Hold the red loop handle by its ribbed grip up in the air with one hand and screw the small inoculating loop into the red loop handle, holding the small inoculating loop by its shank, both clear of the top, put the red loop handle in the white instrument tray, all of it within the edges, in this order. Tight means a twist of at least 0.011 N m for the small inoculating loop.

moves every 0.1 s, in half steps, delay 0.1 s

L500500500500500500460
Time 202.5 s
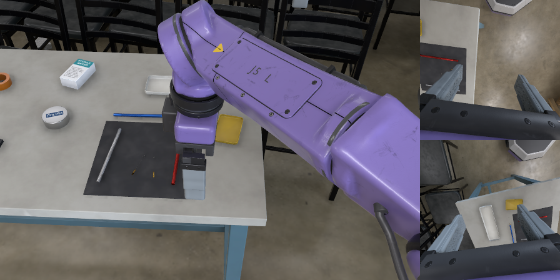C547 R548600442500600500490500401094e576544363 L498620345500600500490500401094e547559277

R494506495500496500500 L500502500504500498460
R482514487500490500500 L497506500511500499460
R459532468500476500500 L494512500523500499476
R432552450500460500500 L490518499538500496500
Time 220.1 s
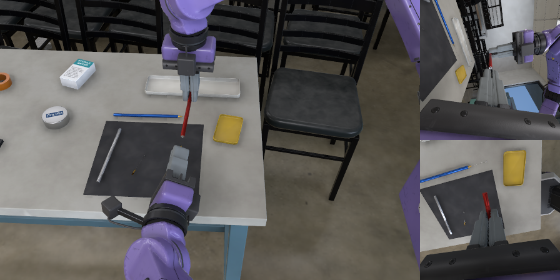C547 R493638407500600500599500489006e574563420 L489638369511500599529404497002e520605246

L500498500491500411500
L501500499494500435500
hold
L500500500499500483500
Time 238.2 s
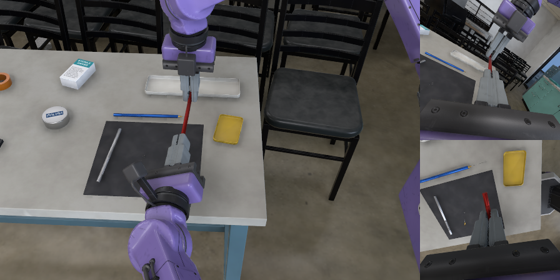C547 R493638407500600500599500489006e574563420 L490637376510501599596473490002e519611250

L501500499514500655500
L500500500514500655500
L500500500513500657500
L500500500513500657500
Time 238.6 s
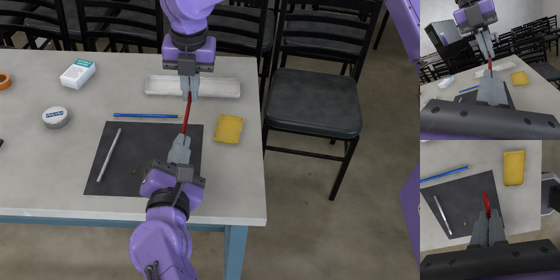C547 R493638407500600500599500489006e574564420 L490637376510500599581558491002e520617248

L500500500513500657500
L500500500513500657500
L499500499513502657500
L499500499513502657500
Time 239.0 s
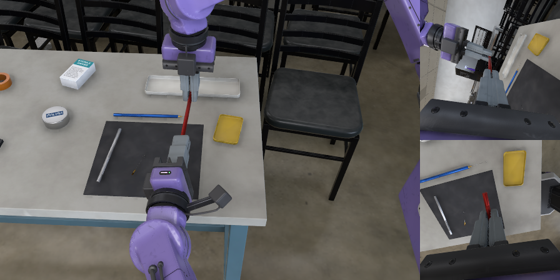C547 R493638407500600500599500489006e574564420 L490637376510501599505600499002e520623247

L500500500514502658500
L500500500516500656500
L500500500516500656500
L500500500514500655500
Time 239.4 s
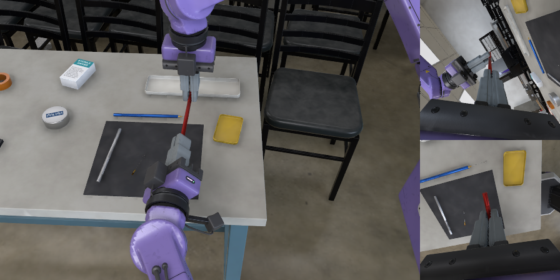C547 R493638407500600500599500489006e574564420 L490637376511500599425566508002e522630247

L500500500514500655500e519548509
L500500500514500655500
L500500500514500655500
L500500500513500657500
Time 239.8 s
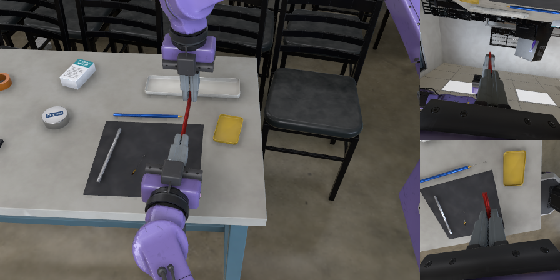C547 R493638407500600500599500489006e574563420 L490637376511500599402482511002e525638248

L500500500513500657500
L500500500516500656500e525548520
L500500500513500630500
L500500500507500582500
